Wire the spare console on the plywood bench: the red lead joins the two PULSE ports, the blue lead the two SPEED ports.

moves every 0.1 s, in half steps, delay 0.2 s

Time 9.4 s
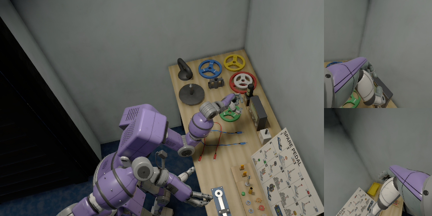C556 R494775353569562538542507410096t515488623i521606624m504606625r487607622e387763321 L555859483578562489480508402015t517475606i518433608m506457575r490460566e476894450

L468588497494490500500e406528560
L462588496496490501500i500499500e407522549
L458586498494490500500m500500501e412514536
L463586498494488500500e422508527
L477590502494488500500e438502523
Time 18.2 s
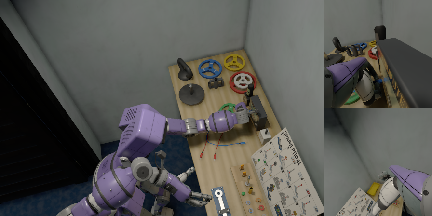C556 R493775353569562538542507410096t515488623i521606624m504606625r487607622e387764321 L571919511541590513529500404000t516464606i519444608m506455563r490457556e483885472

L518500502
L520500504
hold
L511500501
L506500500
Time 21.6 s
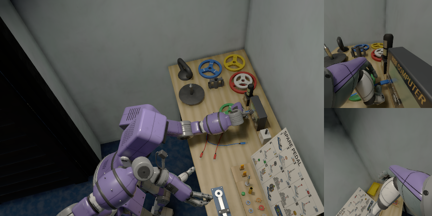C556 R494775353569562538542507410096t515488623i521606624m504606625r487607622e387763321 L564912506551585514527500404013t517473606i517433608m506457574r490460566e476891472

L456522403506516476500e418542474
L457524404504516478500e421534474
L457524404501516477500e421528474
L458522411503516479500e431518489
L466518426502512482500e450508507
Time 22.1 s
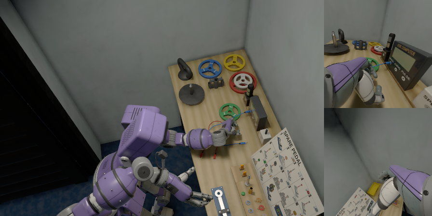C556 R494775353569562538542507410096t515488623i521606624m504606625r487607622e387764321 L551916478572569508511500401013t517473606i517433608m506457574r490460566e449904465

L475514445501510486500e467502511
L487510471
hold
hold
L500500500
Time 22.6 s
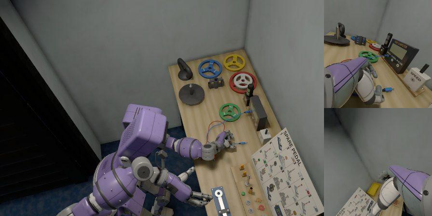C556 R494775353569562537542507410096t515488623i521606624m504606625r487607622e387763321 L546919465579562504504500400013t517473606i517433608m506457574r490460566e441906466

hold
L500500500
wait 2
L508504500500500508500
L517508501499500517500
L525510501500500524500
L530512500498500528500
L531512502498500531500
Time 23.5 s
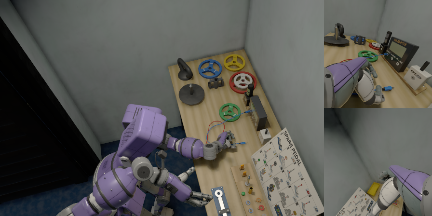C556 R494775353569562537542507410096t515488623i521606624m504606625r487607622e387763321 L547920465575566503504500400013t517473606i517433608m506457574r490460566e444905465

L528512502498500531500
L525510501499500525500
L523512501499500523500
L521516500499500520500
L518522500498500513500e528488499
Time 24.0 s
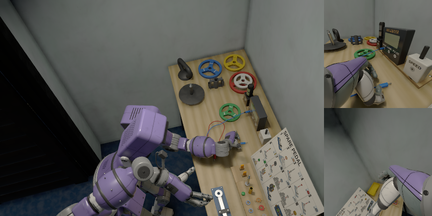C556 R494775353569562537542507410096t515488623i521606624m504606625r487607622e387763321 L555924466553585502504500400013t517473606i517433608m506457574r490460566e461901460

L513524502500500506500
L507520502
L503510500
hold
hold
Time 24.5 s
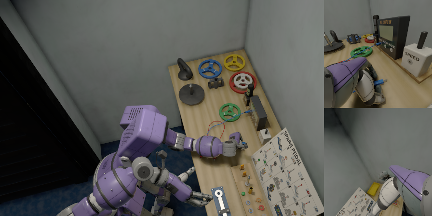C556 R494775353569562537542507410096t515488623i521606624m504606625r487607622e387764321 L558930466546589502504500400013t517473606i517433608m506457574r490460566e465900460

Lt500501501
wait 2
Lt500496500i500505500
hold
Lt500496500
Li501505500
Lt500498500
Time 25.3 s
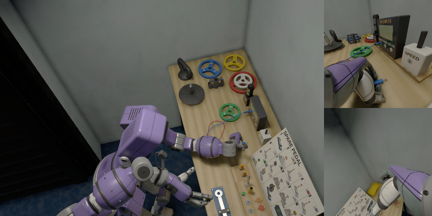C556 R494775353569562538542507410096t515488623i521606624m504606625r487607622e387764321 L558930466546589502504500400009t518470606i518436608m506457574r490460566e465900460

Lt500498500i501505500
Lt500497500i500505500
L500502500t500497500i500505500
Lt500500499i500501500
Lt500497498i501503498m500500498r500500498
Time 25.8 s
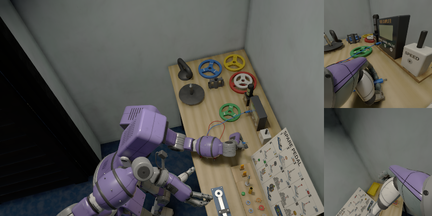C556 R494775353569562538542507410096t515488623i521606624m504606625r487607622e387764321 L558930466546589502504500400003t518467606i519442608m506457574r490460566e465900460

Lt500493496i501506495m500500497r500500497
Lt501491496i502507495m500500497
L501494499t500494498i501506498m500500497r500500497
L501482499t500498500i500503500m500500497r500500497
L510472499497496500500i500504499m500500497
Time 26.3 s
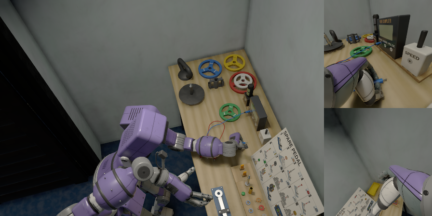C556 R494775353569562538542507410096t515488623i521606624m504606625r487607622e387764321 L558930466546589502504500400000t518465605i519444607m506457571r490459563e465900460

L521470500491490502500m500500497r500500497
L533472498487486501500m500500497
L540474499484484501500
L537478499486484502500m500500497r500499498
L533482498487486501500
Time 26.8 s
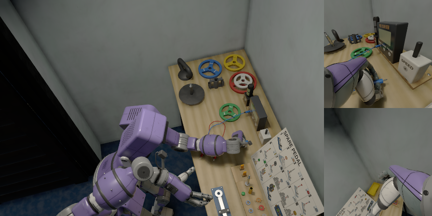C556 R494775353569562537542507410096t515488623i521606624m504606625r487607622e387764321 L562923465545589500511494401001t517466606i519443608m506456567r490459559e472897457

L527486497492490500500
L521488500492492500500m500499499r500499499
L514492501494494500500
hold
hold
